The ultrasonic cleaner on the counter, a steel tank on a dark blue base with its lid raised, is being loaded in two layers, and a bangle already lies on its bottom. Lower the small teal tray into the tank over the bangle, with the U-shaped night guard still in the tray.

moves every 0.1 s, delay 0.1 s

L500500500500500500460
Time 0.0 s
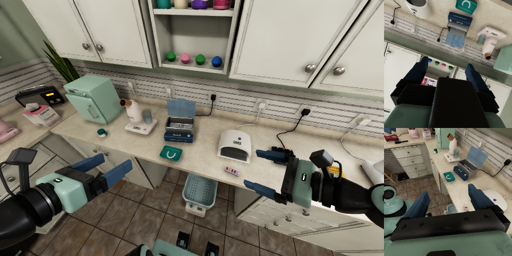C546 R543590295432546557555481581094e572573188 L447581296536545582407517531094e470578193

L499500507500501502460
L498500518501503505460
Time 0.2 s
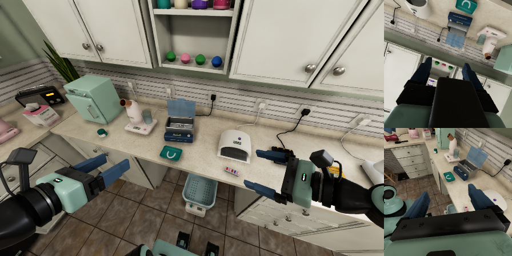C546 R543590295432546557555481581094e572573188 L447581296536545582407517531061e470578193

L497503529502507512479
L496507535504512520500
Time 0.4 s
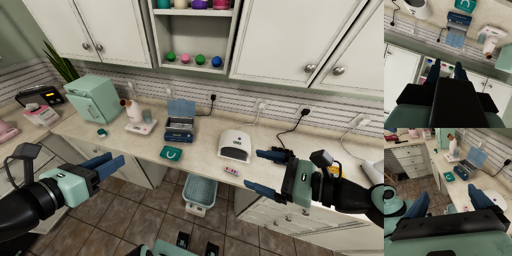C546 R543590295432546557555481581094e572573188 L446581300536546581407514533033e469577194

L496512536506516527500
L496517535507520531500
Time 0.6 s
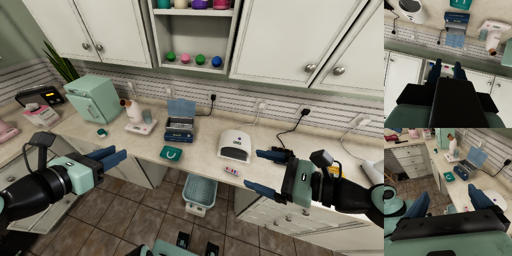C546 R543590295432546557555481581094e572573188 L446582304536548580408505538033e465574197

L497520534508522532500
L497524533508523533500
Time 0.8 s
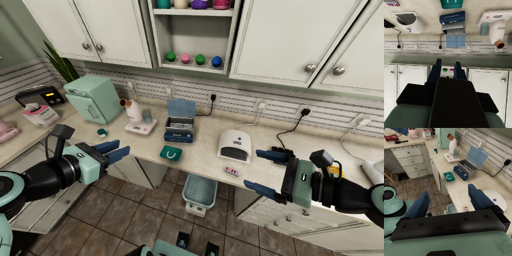C546 R543590295432546557555481581094e572573188 L445585312536552577416482551033e459572201

L497526532508523533500
L497527530508524532500
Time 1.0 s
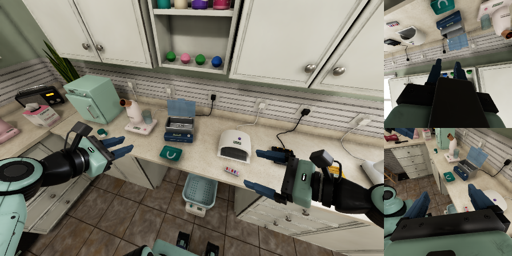C546 R543590295432546557555481581094e572573188 L444589318537555575429464561033e453570205

L497528529508525532500
L497529528508526531500
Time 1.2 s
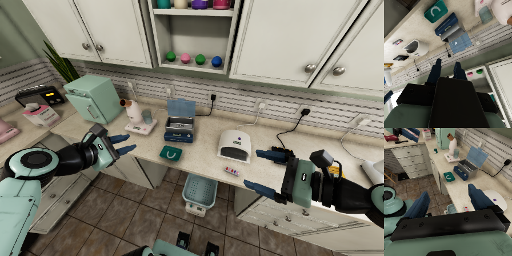C546 R543590295432546557555481581094e572573188 L444593322536558573442452566033e448568209

L498531527508527531500
L498532526507527530500
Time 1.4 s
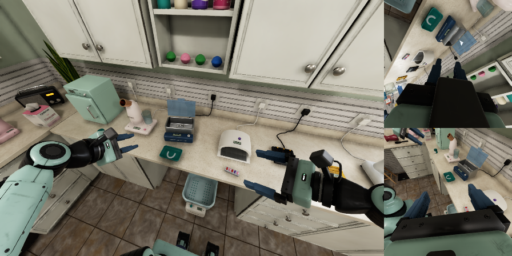C546 R543590295432546557555481581094e572573188 L444599328536562570469437572033e443567214

L498533525507528529500
L498533525507528529500
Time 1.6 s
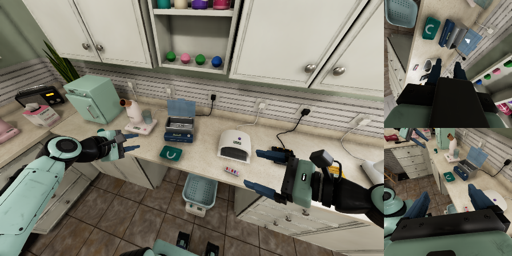C546 R543590295432546557555481581094e572573188 L443605333536566566493431572033e438567219

L499533524508529528500
L499533523508530527500
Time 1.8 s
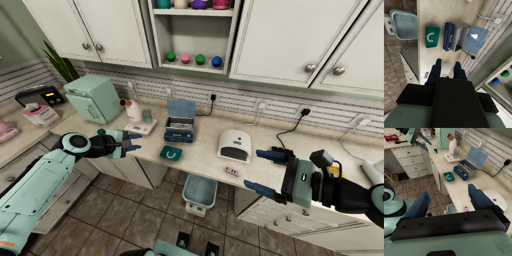C546 R543590295432546557555481581094e572573188 L443609336536568564512429569033e434566225

L499534522507531526500
L499535522507531526500
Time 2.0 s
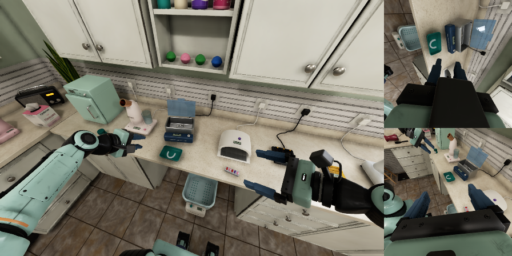C546 R543590295432546557555481581094e572573188 L443615340535571561535429561033e431566230

L500535522507532526500
L500535521507532525500
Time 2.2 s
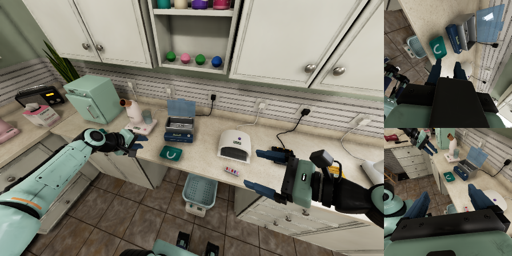C546 R543590295432546557555481581094e572573188 L443623345535575556562436546033e429567237

L501535519507533524500
L500536519507533523500
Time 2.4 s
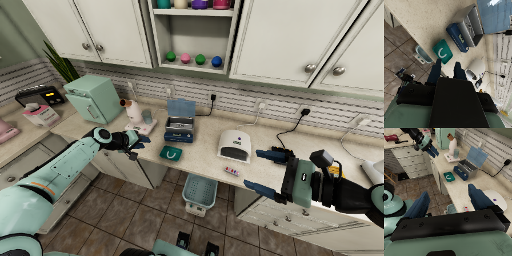C546 R543590295432546557555481581094e572573188 L443629349534578553578445530033e428567243

L501536519507534522500
L502537518507534522500
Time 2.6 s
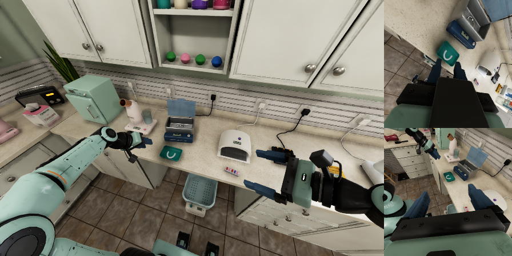C546 R543590295432546557555481581094e572573188 L443635352534580549589456511033e428568249

L503539518506532519500
L504543518505526515500
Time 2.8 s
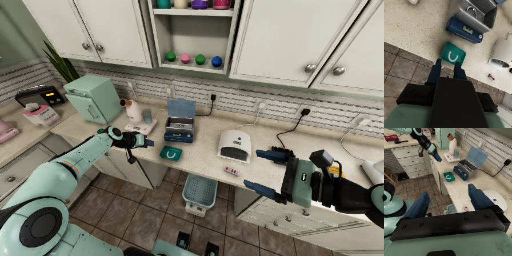C546 R543590295432546557555481581094e572573188 L443640354533582547593465495033e429569256

L504541517503518510500
L504535514
